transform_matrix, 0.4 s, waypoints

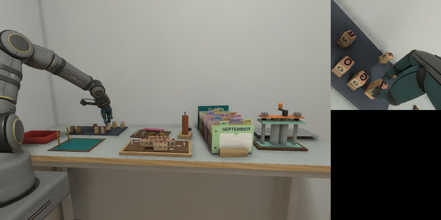R 555 -62 58, 0 0 -100, 100 0 0, 6, tips 12 27 105, 13 53 106, 6 37 56. Base. Camera -308 -474 292, 98 12 -18, 12 -99 -2
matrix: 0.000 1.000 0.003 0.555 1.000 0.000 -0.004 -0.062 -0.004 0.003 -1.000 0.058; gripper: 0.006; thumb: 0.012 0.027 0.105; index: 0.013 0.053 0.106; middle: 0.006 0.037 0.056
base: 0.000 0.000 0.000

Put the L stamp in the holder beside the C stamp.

matrix: 0.413 0.911 -0.001 0.555 0.911 -0.413 -0.004 -0.075 -0.004 0.000 -1.000 0.086; gripper: 0.000; thumb: 0.013 0.035 0.103; index: 0.014 0.045 0.103; middle: 0.006 0.037 0.054
